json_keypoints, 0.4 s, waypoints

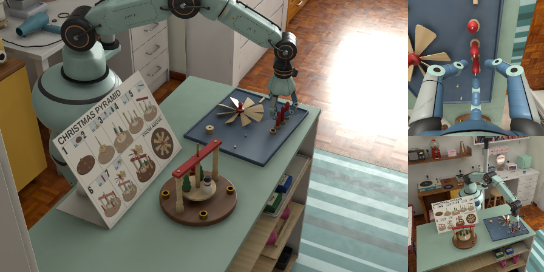R 621 202 73, -1 0 -100, 79 -62 -1, 35, tips 0 -25 147, 22 13 147, -23 13 147. Base. Camera 1097 -1313 1114, -36 72 -59, 89 45 0
{"arm": {"points": [621.2, 202.0, 193.3, 598.8, 219.2, 73.5, 642.3, 185.1, 73.2], "thumb": [0.0, -24.7, 146.6], "index": [22.4, 13.1, 146.7], "middle": [-22.7, 13.2, 146.7]}, "base": [0.0, 0.0, 0.000]}

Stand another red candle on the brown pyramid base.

{"arm": {"points": [621.0, 202.1, 189.7, 607.3, 212.7, 69.8, 633.9, 191.8, 69.7], "thumb": [0.0, -13.1, 144.7], "index": [10.6, 6.2, 143.9], "middle": [-10.8, 6.3, 143.9]}, "base": [0.0, -0.2, 0.000]}
